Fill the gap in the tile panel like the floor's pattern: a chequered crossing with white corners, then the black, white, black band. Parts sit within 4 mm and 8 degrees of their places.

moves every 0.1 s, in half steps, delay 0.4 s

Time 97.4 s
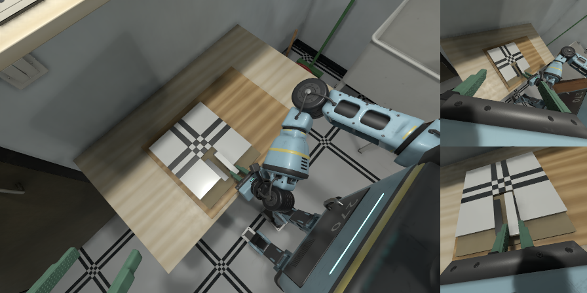C571 R513687288446565553570499572021e567628330 L455589235516567572597475501110e477568126

hold
hold
hold
hold
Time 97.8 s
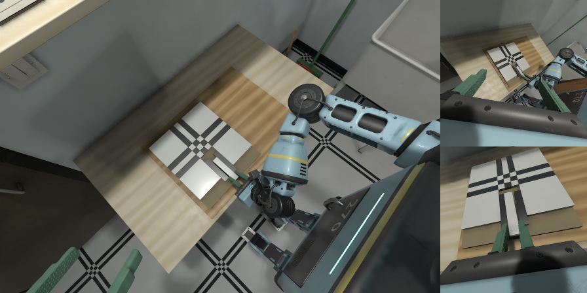C571 R513688284445565552568499573021e564630326 L455589235517567572597475501110e477568126

R498506503504500505500
R496512505507500508500
R498514503508500509500
R500514500507500508500
R500514500
R500514500
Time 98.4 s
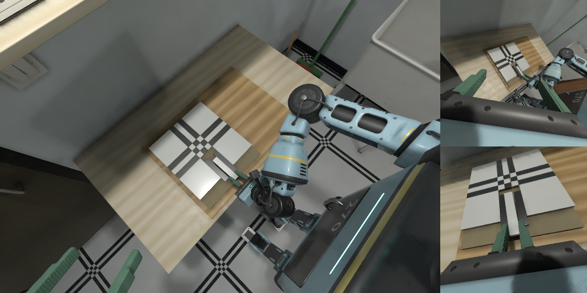C571 R512689285443563553568500573021e564631326 L455589235517567572597475501110e477568126

R500512500498500499500
R500510500496500495500
R499506502492500491500
R499504502492500491500
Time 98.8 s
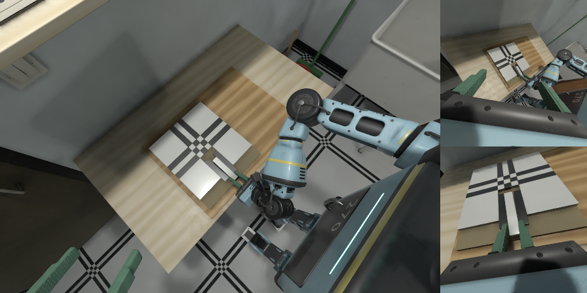C571 R512692285441559555568500573021e564633324 L455589235517567572597475501110e477568126

R499502502494500495500
R499502502497500498510
R500500500500500500506
hold
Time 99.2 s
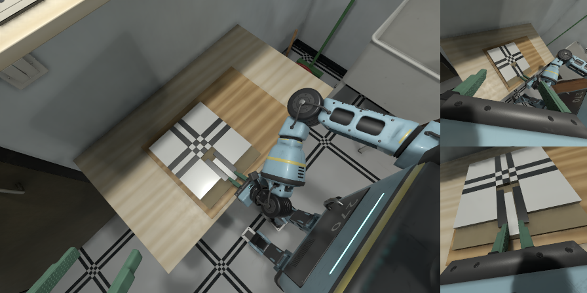C571 R512694285444564553568500573021e565633325 L455589235517567572597475501110e477568126

hold
R500500500498500499500
R506500495495500494500
R511500489488500486500
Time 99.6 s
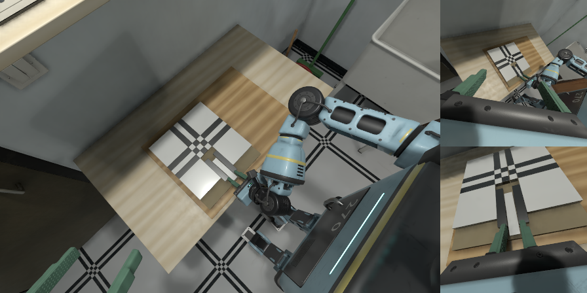C571 R512694285445566552568500573027e565632326 L455589235517567572597475501110e477568126

R518500484474500475500
R522498479464500465500
R520500480459500458500
R516504482458500457500
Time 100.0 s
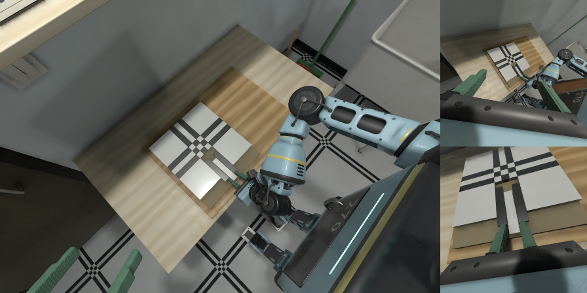C571 R513694284447569550568499573027e566632326 L455589235517567572597475501110e477568126

R511502489464500465500
R505502494474500475489
R502502497485500486500
R501502498495500494500
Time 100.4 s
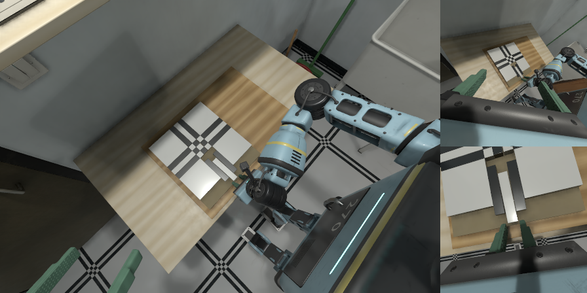C571 R517694280469591529568500573027e569630330 L455589235517567572597475501110e477568126

R500500500
hold
hold
hold
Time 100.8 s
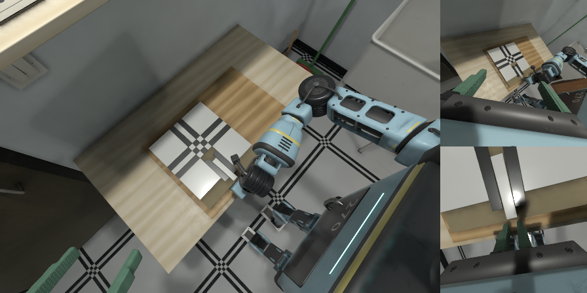C571 R518694279485598514568500573016e571630333 L455589235517567572597475501110e477568126

R496504505
R493508509
R485506516
R478502521
R475500526
R476500524
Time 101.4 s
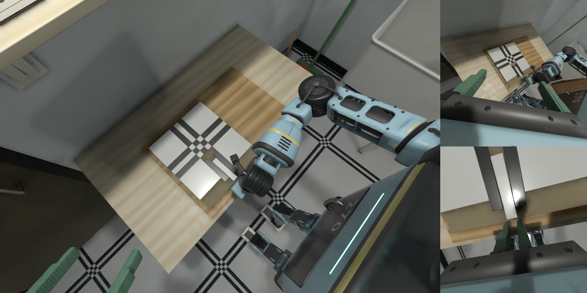C571 R518695279486598514568500573016e571629333 L455589235517567572597475501110e477568126

R474500523
R474498523
R482498516
R490500510
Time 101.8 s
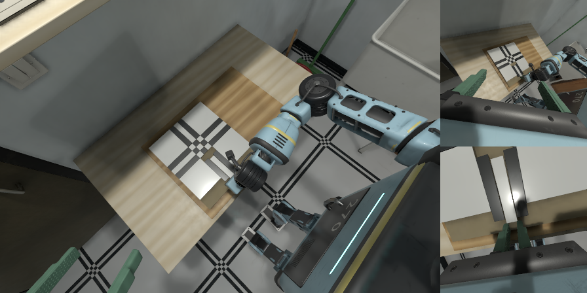C571 R514696283486598514568500573016e571629333 L455589235517567572597475501110e477568126

hold
hold
R499500502
hold
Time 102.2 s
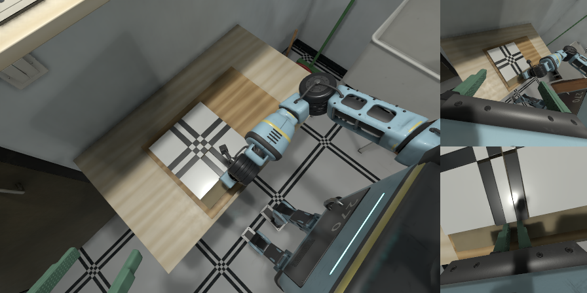C571 R509695288486598514568500573016e571628333 L455589235516567572597475501110e477568126

hold
R504484495503498502500
R510464490508496506540
R509438489518496516540
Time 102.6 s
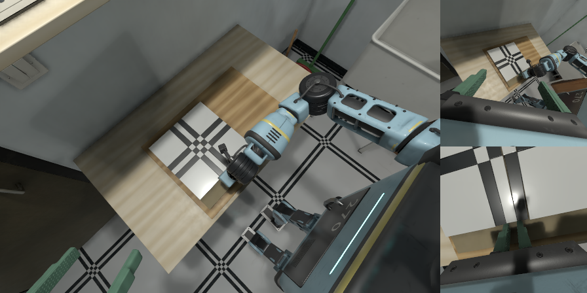C571 R509696288486598514568500573016e571628333 L455589235517567572597475501110e477568126

R506418492528498529540
R506404492535500537540
R508400493536500538536
R505410494533500533500
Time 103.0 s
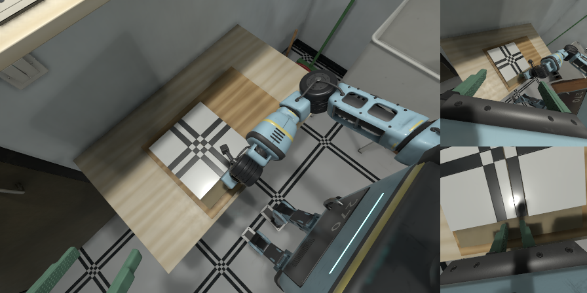C571 R510690287482597518567499574033e571626334 L455589235517567572597475501110e477568126

R504428495526500528500
R502448497520500520500e477462487
R501466498513500513500e480462490
R498484499e486470492
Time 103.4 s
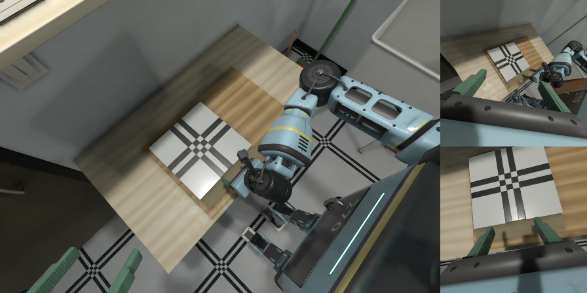C571 R511669286457581539567499575090e567617334 L455589235517567572597475501110e477568126

R500498500e492480497
R500498500500500500500e494480498
Re494482498
hold
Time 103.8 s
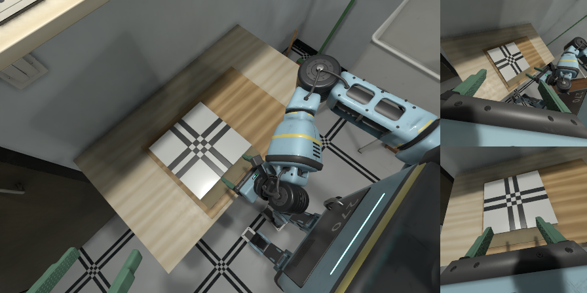C571 R511659285446569549567499575090e562609332 L455589235517567572597475501110e477568126

hold
hold
hold
hold
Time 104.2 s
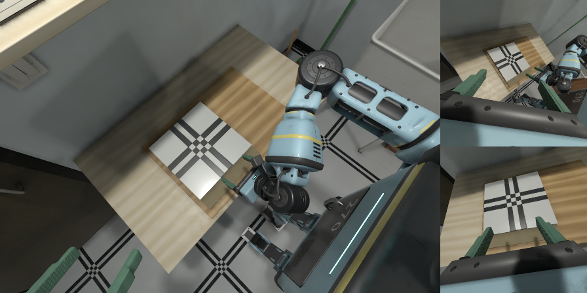C571 R511659285446569549567499574090e560605331 L455589235517567572597475501110e477568126

hold
hold
hold
hold
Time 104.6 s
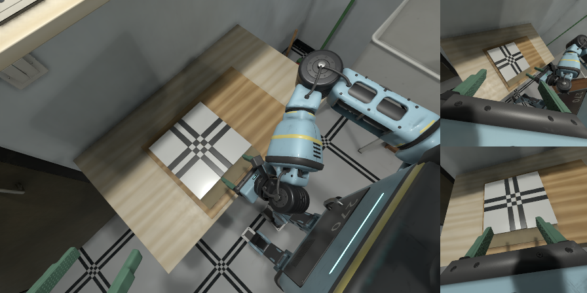C571 R511659285446569549567499575090e560605331 L455589235517567572597475501110e477568126

hold
hold
hold
hold
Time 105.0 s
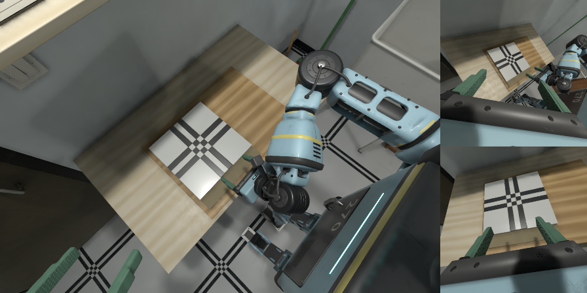C571 R511659285446569549567499575090e560605331 L455589235517567572597475501110e477568126

done
